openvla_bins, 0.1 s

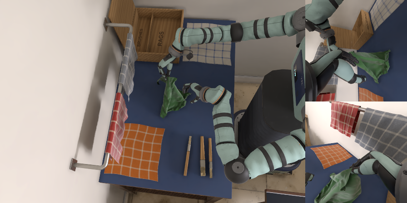R 64 -112 1305, 11 77 63, -97 21 -9, 0, tips 16 36 106, 21 43 106, 4 34 103. L 165 -24 1281, -36 45 82, 46 85 -27, 42, tips 13 -12 105, 18 -66 106, 3 -67 106. Base. Camera 1364, -9 -38 -92

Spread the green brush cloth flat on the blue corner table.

128 128 128 128 128 128 1 128 128 128 128 128 128 128 128 128 130 122 129 120 121 138 132 128 128 128 128 128 128 128 128 128 128 128 128
